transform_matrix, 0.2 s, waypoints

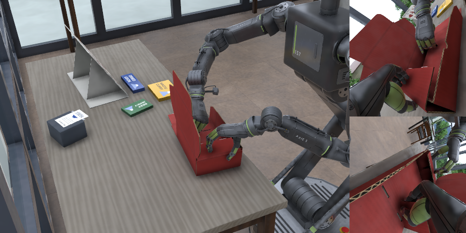R 524 -94 19, 49 1 -87, -9 100 -4, 0, tips 19 31 121, 21 45 124, 5 39 121, -12 47 122, -28 88 110. L 517 124 84, 44 -5 -90, -59 74 -32, 56, tips 14 -8 124, 19 -83 125, 4 -74 125, -13 -72 122, -27 -74 109. Base. Camera 1037 1165 975, -28 -80 -54, -93 37 -7
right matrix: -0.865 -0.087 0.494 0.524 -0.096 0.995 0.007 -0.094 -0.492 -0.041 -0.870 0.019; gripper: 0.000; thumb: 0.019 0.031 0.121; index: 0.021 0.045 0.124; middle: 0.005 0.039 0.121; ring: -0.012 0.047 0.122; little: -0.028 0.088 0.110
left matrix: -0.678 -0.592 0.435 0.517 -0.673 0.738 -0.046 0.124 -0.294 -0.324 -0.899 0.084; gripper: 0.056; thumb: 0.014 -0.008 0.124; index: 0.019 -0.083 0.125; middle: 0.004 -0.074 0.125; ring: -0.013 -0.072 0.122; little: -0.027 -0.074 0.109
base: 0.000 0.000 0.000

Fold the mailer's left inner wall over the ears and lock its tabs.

right matrix: -0.875 -0.097 0.475 0.520 -0.105 0.994 0.010 -0.094 -0.473 -0.041 -0.880 0.002; thumb: 0.019 0.056 0.112; index: 0.018 0.028 0.115; middle: 0.005 0.037 0.120; ring: -0.012 0.048 0.122; little: -0.028 0.089 0.110
left matrix: -0.757 -0.523 0.392 0.520 -0.583 0.812 -0.041 0.125 -0.297 -0.260 -0.919 0.067; gripper: 0.038; thumb: 0.015 -0.008 0.124; index: 0.021 -0.071 0.125; middle: 0.004 -0.071 0.125
